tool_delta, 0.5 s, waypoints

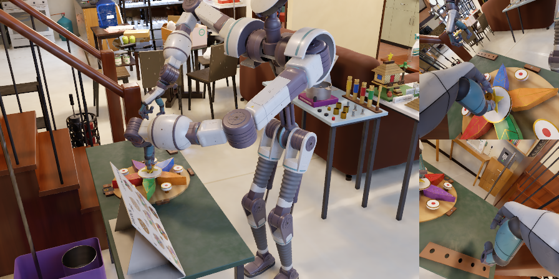R -333 854 2062, 0 100 0, -93 0 -36, 23, tips 24 28 133, 25 89 135, 8 55 93. L -305 918 1671, 0 100 1, 1 1 -100, 19, tips 22 -40 153, 30 -80 155, 5 -79 155. Camera 1819, -1 43 90, 100 3 0

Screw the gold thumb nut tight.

R499500500500500500499t500500500i500500500m500500499 L496501499499502624485t500488496i499509498m501506498
